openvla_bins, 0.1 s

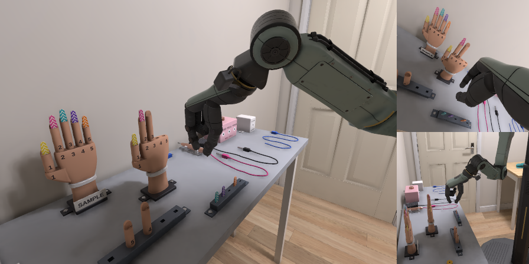R 8 33 470, -5 92 39, -67 -32 67, 5, tips 19 39 148, 21 73 150, 8 52 90, -13 48 80. Base. Camera 349, -2 -95 -32

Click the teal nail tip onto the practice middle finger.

135 144 131 129 131 130 12 128 128 128 128 128 128 128 128 128 128 128 128 128 128 128
